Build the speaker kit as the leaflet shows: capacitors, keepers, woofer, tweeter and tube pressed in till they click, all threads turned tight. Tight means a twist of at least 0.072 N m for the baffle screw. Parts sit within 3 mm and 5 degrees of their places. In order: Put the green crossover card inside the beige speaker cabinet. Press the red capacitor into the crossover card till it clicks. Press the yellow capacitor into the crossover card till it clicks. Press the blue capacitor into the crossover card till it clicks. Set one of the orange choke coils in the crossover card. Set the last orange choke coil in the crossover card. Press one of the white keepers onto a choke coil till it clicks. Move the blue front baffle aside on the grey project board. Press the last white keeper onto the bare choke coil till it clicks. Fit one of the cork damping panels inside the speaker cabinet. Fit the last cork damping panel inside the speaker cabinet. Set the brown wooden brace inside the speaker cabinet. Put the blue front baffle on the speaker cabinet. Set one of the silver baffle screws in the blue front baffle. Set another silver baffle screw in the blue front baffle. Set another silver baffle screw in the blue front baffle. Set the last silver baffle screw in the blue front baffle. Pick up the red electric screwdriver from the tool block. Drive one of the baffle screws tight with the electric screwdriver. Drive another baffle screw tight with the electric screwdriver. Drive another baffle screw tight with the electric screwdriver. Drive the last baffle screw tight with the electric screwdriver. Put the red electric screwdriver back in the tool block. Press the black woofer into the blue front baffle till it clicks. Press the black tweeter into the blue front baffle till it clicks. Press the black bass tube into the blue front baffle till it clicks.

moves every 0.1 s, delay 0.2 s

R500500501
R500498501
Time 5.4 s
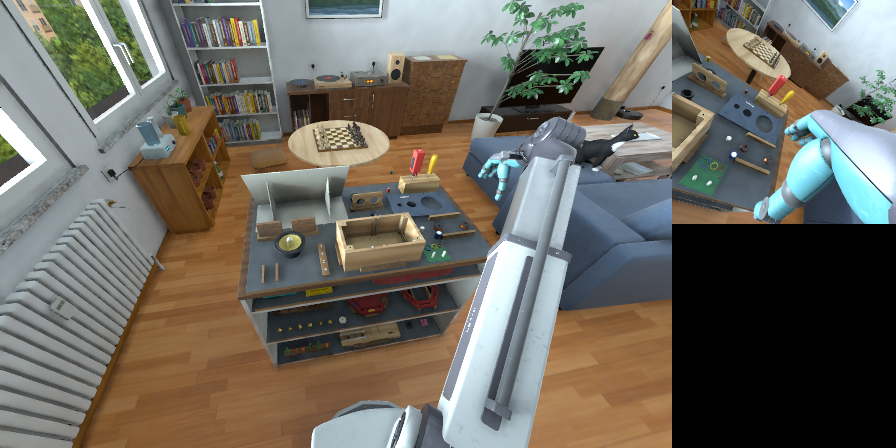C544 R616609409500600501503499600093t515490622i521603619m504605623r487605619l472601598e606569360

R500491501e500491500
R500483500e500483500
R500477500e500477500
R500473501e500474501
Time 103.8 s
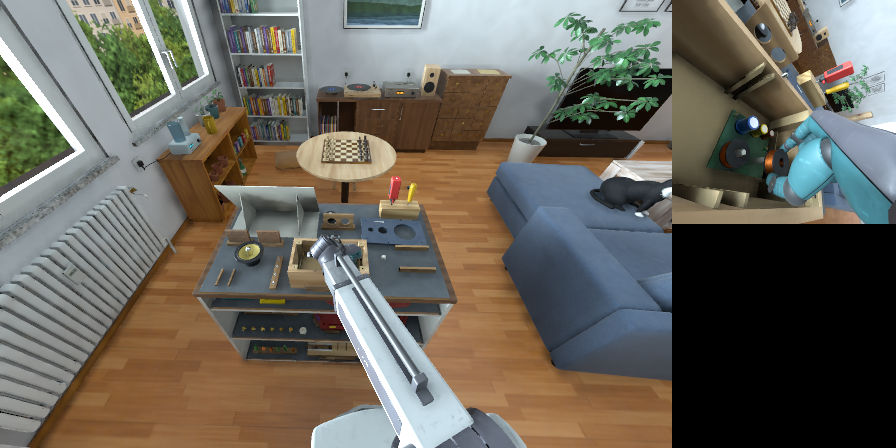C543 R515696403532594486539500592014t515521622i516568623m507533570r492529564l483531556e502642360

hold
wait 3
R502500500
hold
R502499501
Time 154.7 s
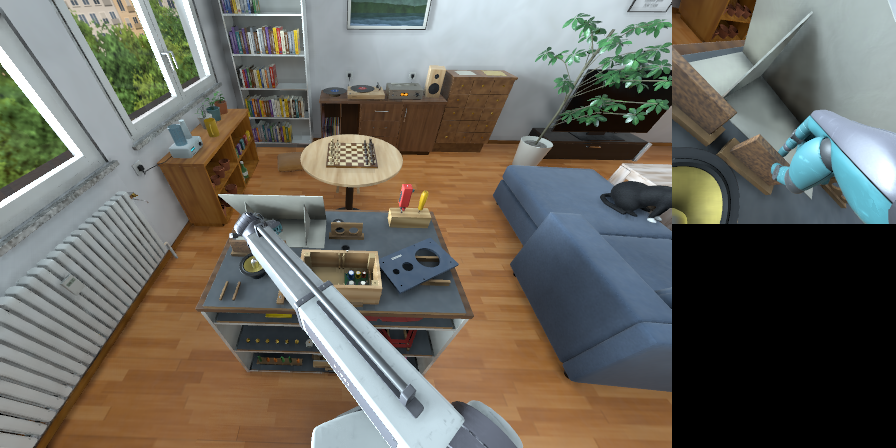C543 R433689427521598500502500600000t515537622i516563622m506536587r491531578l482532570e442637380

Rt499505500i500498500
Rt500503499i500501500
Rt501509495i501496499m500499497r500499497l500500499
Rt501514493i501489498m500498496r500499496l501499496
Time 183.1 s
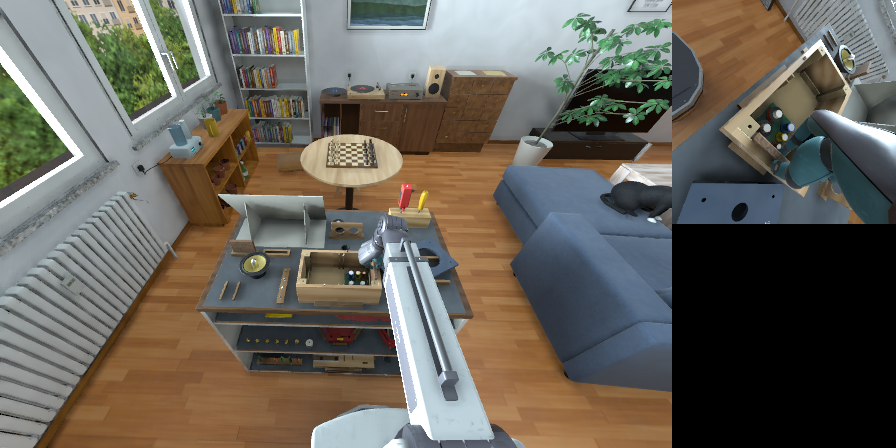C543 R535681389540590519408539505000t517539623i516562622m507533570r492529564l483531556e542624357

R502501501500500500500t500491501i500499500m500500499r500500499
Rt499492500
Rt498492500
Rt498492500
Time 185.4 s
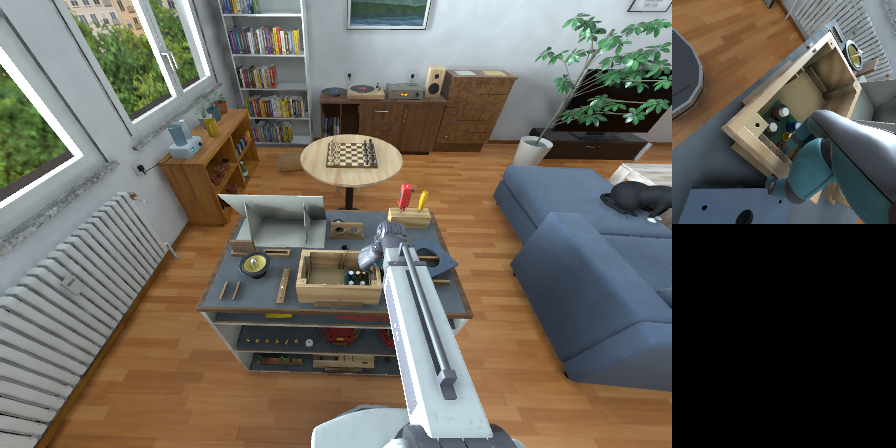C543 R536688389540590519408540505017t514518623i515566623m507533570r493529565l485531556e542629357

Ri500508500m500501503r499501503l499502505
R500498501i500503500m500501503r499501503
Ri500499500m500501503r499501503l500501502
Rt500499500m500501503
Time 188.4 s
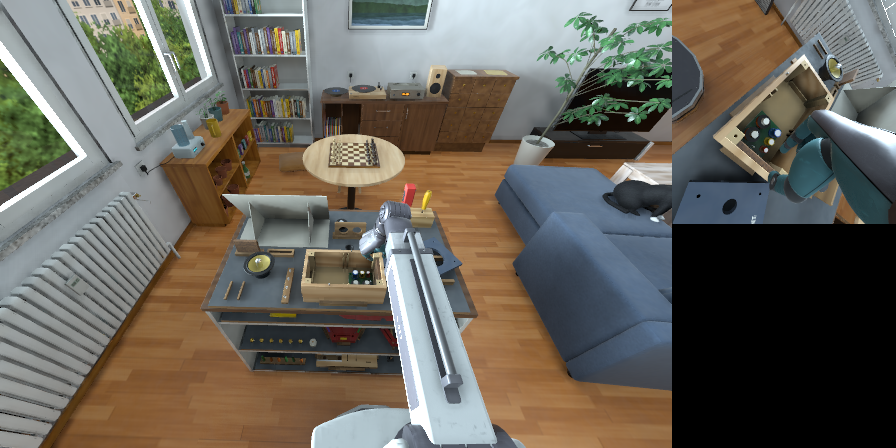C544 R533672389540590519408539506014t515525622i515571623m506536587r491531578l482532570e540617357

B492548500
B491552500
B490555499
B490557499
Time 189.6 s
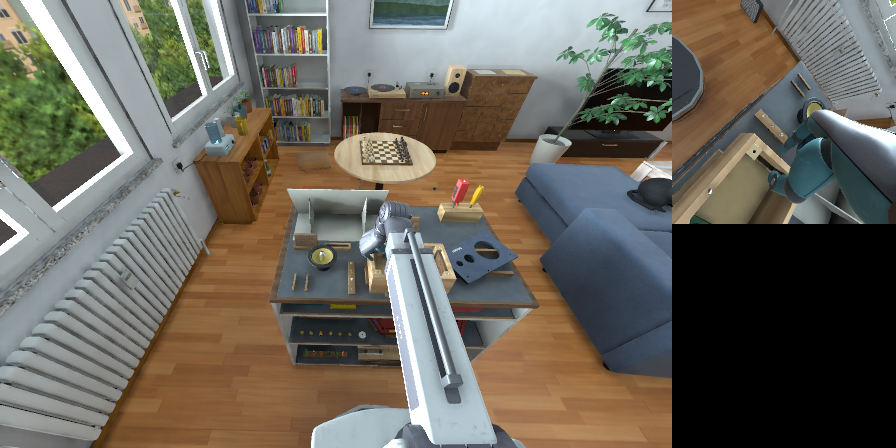C544 R536671389540590519408540505014t515525622i515571623m506536587r491531578l482532570e544616357

B498515500
B499507500
hold
hold
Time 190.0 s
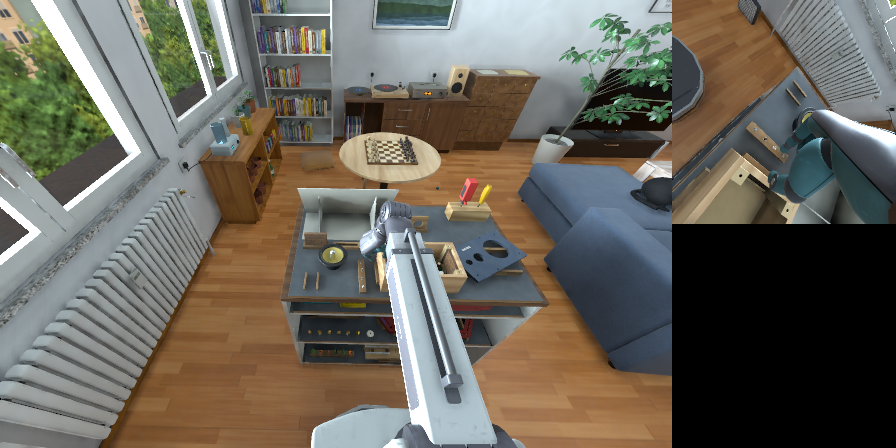C544 R536668387540590519408540505014t515525622i515571623m506536587r491531578l482532570e542613355

hold
hold
R494501507500505501500
R488502513499510503500
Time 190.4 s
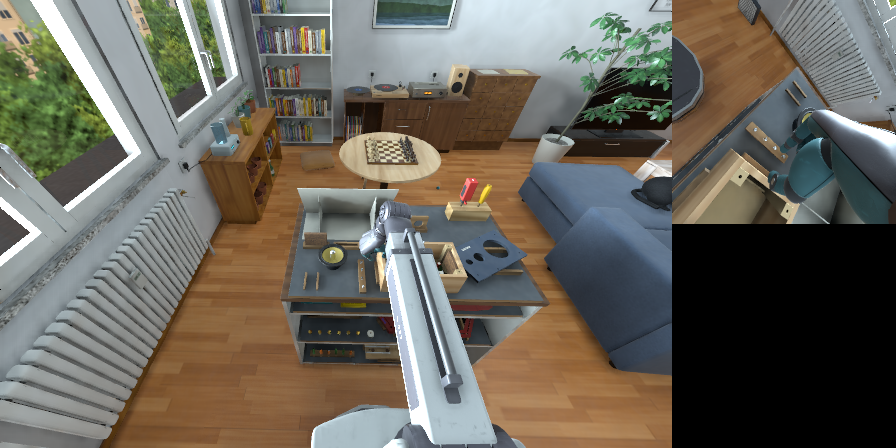C544 R535668387540590519408540505014t515525622i515571623m506536587r491531578l482532570e541613355

R483503518499514504500
R480504521499516505500
R479504521499517505500
R479504521500518505500
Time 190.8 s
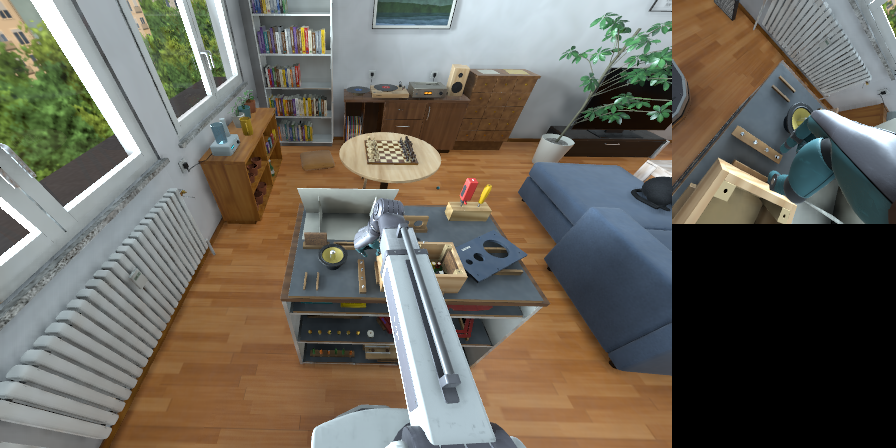C544 R529669392539592511409536520014t515525622i515571623m506536587r491531578l482532570e538613359

R479504521500518505500
R479504521500517505500
R479504522501517505500
R479504521501517505500
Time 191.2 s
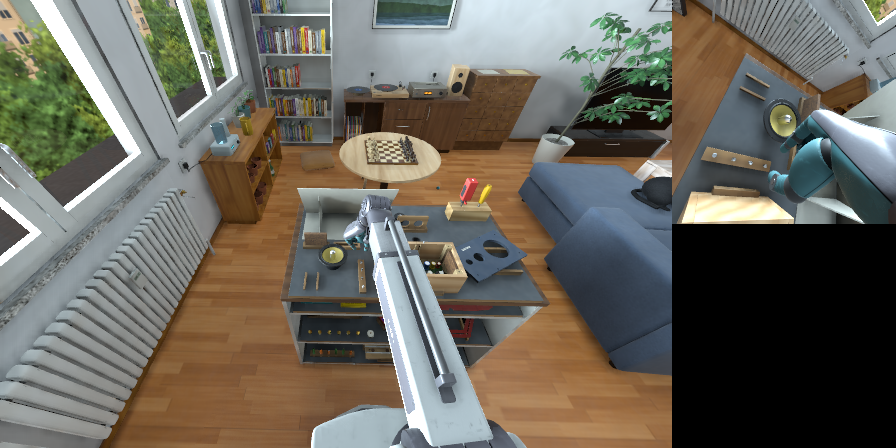C544 R520671401533594500415530543014t515525622i515571623m506536587r491531578l482532570e532615366

R479504521502517505500
R479504521502518505500
R480504520502518505500
R479504520503517505500
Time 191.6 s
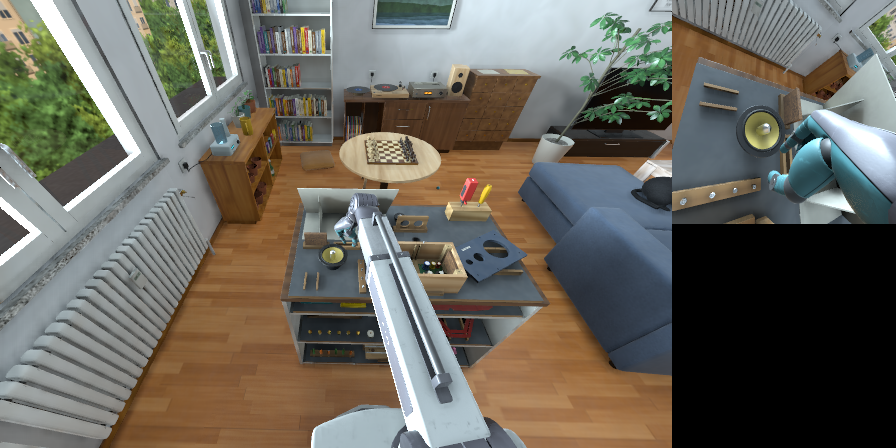C544 R510672410526596494427524564014t515525622i515571623m506536587r491531578l482532570e525617373

R479504520503517505500
R479504520503517505500
R479503520504517504500
R480503520504517504500
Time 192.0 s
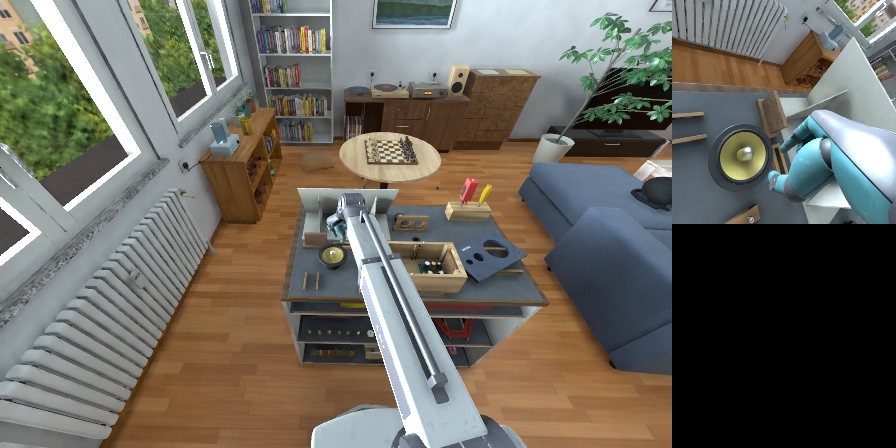C544 R500674418517598490445517582014t515525622i515571623m506536587r491531578l482532570e517620377

R480504520504518504500
R480504520504518504500
R479504520504517503500
R479504520505517503500
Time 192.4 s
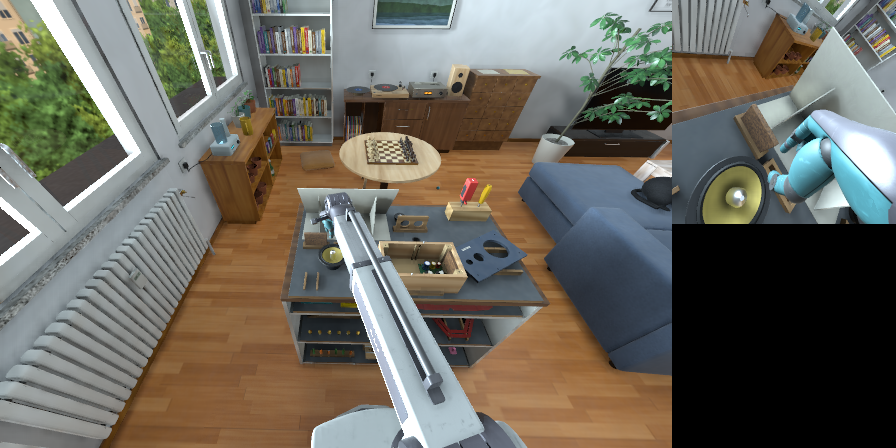C544 R491676427508599492467510594014t515525622i515571623m506536587r491531578l482532570e508622381

R479504519505517503500
R481503517504515503500
R485502514504512502500
R490502510503509502500
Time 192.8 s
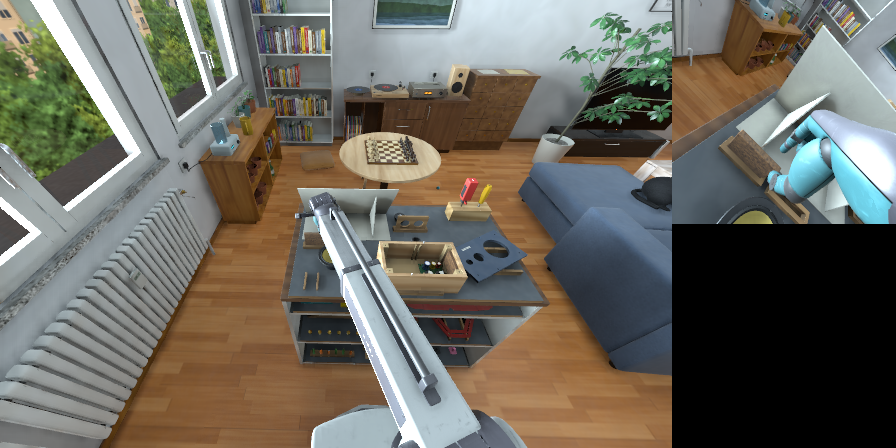C544 R481678435502600496492504600014t515525622i515571623m506536587r491531578l482532570e496625386

R495501505502505501500
hold
hold
hold
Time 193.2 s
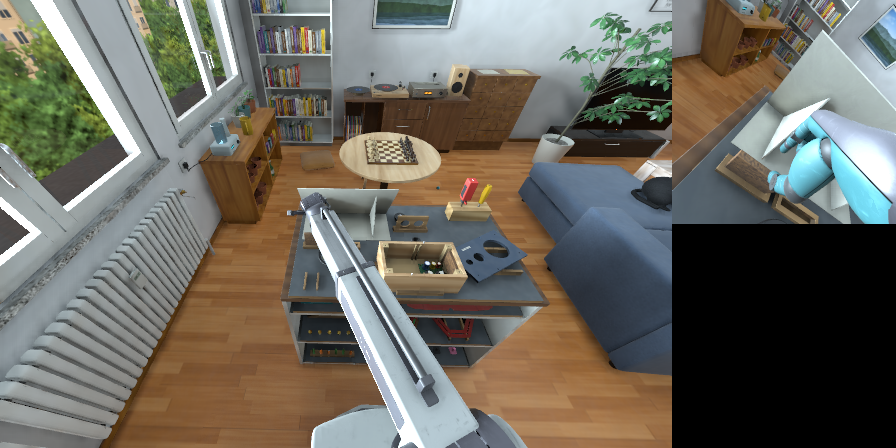C544 R477678439500600500503500600014t515525622i515571623m506536587r491531578l482532570e490627388

hold
hold
hold
R502500500
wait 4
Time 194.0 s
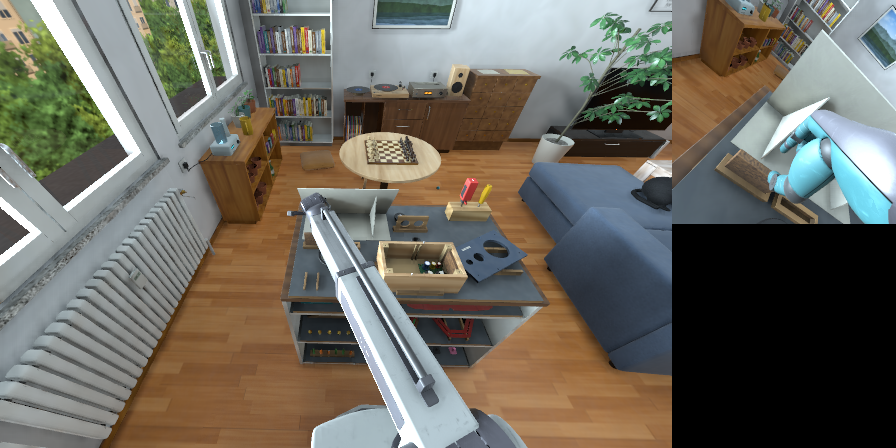C544 R477678439500600500503500600014t515525622i515571623m506536587r491531578l482532570e490627388

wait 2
R500510497t500502500i500496500
R499520494i500497500
R499522495t500502500
R500518498
R501511500
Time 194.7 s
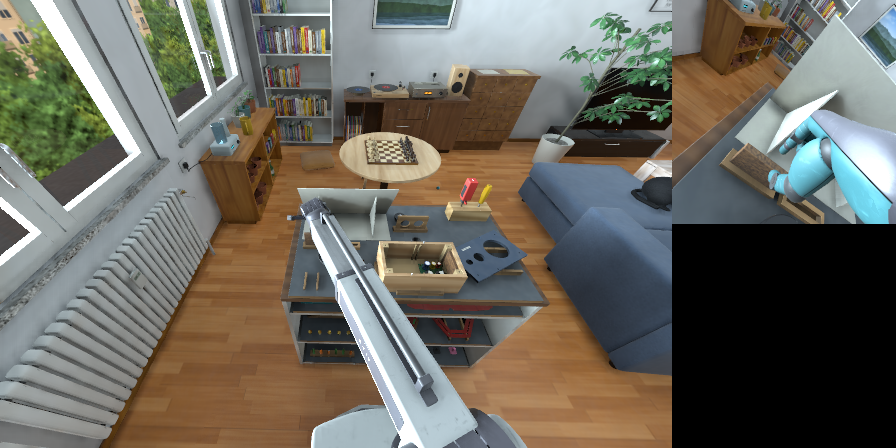C544 R477684437500600500503500600011t515526622i515568623m506536587r491531578l482532570e489631386

hold
hold
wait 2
R501501500t500501500i500497500
Rt500505500i500494499
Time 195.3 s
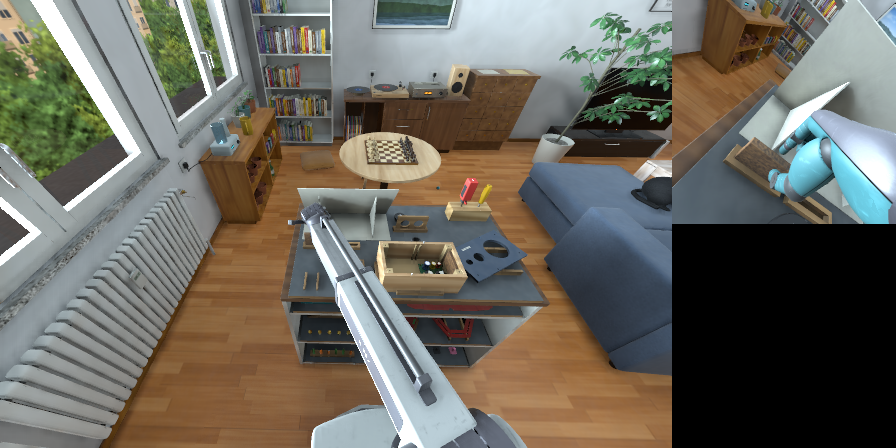C544 R477688437500600500503500600010t515527622i515568623m506536587r491531578l482532570e489635386

R501501501
Rt500505500
Rt500504500i500501500
Rt500504500
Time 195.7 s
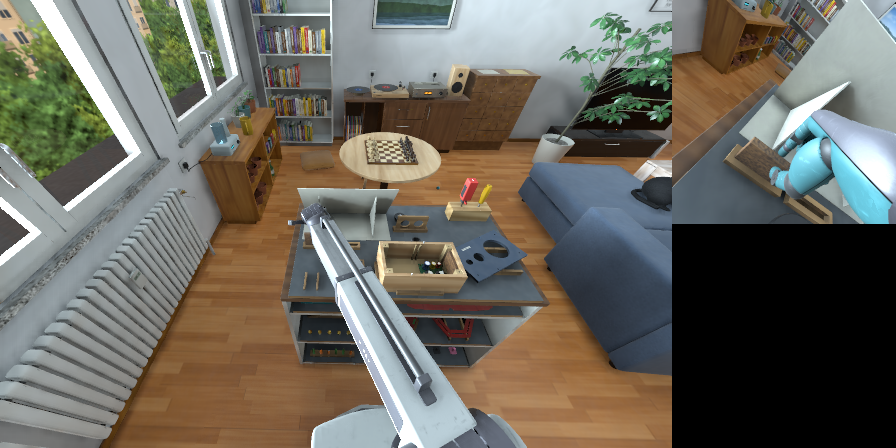C544 R477688437500600500503500600003t515531622i516562622m506536587r491531578l482532570e489635386

Rt500504500
Rt500504500i500502500
Rt500504500i500503501
Rt500504500i500506501
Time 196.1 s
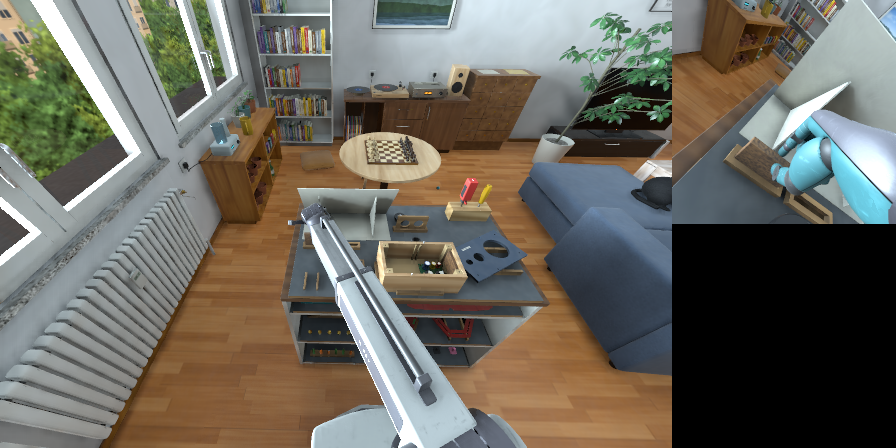C544 R477688437500600500503500600000t515536622i516564622m506536587r491531578l482532570e489635386

Rt500504500i500506501
Rt499504500i499504500
Rt499505500
Rt500502498i500494499m500499499
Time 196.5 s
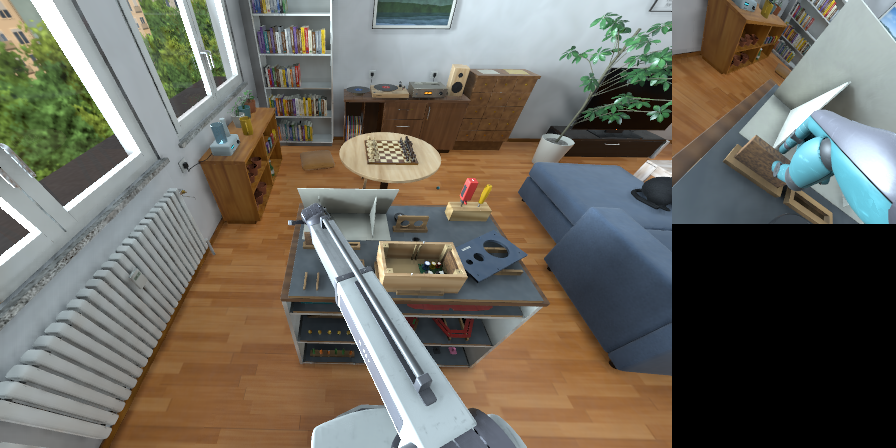C544 R477688437500600500503500600000t515539622i516570623m506537587r491531578l482532570e489635386

Rt500505497i501491499m500498496r500499497l501500498
Rt500504499i501495499m500499499r500500499l500501501
Rt500499500i500503500
Rt500505498i500498500m500499499l500500501
Rt501510495i501490498m500498496r500499496l501499497
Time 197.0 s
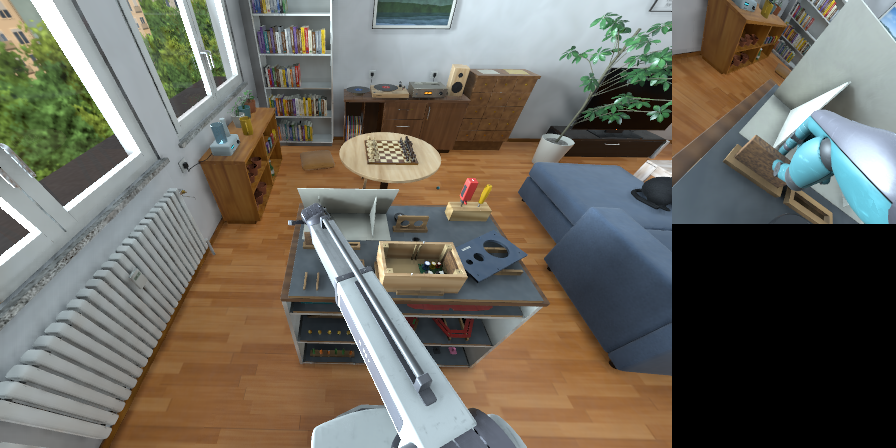C544 R477688437500600500503500600000t515540622i516565623m506536586r492531577l482532569e489635386

Rt501513494i502486497l502499496
Rm500498496r500499496
Rt501513495m501498496r500499496l502500496
Rm501498496r500499496l501499496
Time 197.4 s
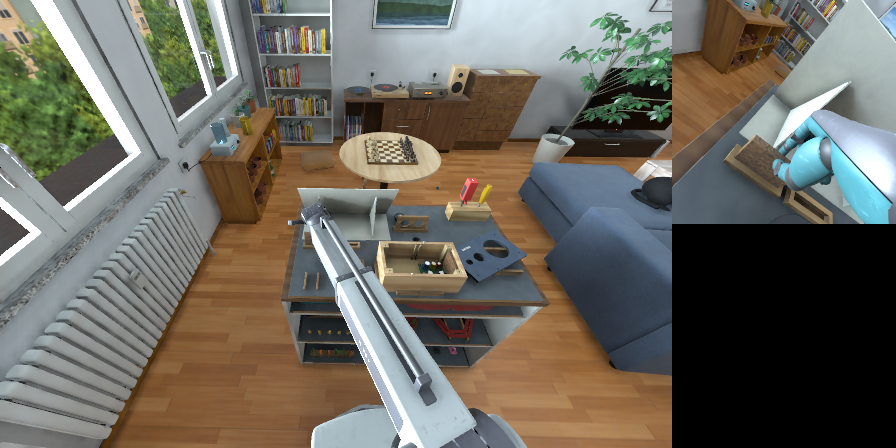C544 R477688437500600500503500600000t516541621i516564622m506536585r492530575l482531567e489635386

Rm500498496r500499496l501499496
Rm500498496r500499496l501499496
R501497500m500498496r500499496l501500497
R501486500m500499496r500499496l501500497
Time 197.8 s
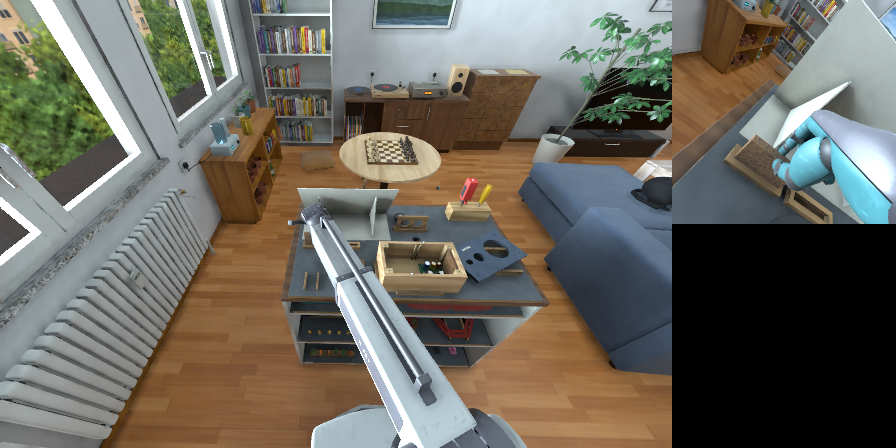C544 R477688437500600500503500600000t516542621i516564622m506535583r492529571l483530562e489635386

R502475501500501500500m500499496r500500496
R505468501500504500500
R511468502500508500500m501499496r500500497l500501499
R519479503500513500500
